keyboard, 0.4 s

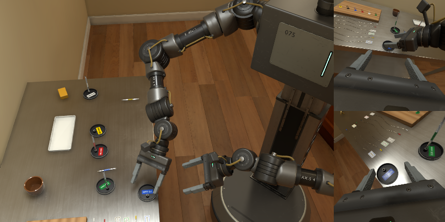R -85 1043 663, -36 63 -68, -88 0 47, 81. L 61 982 651, -87 49 1, 1 0 100, 93. Camera 1961, 0 71 70, 100 1 0

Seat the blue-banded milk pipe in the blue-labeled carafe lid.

R> a59 r24 w54 e27 L> a65 f13 w1
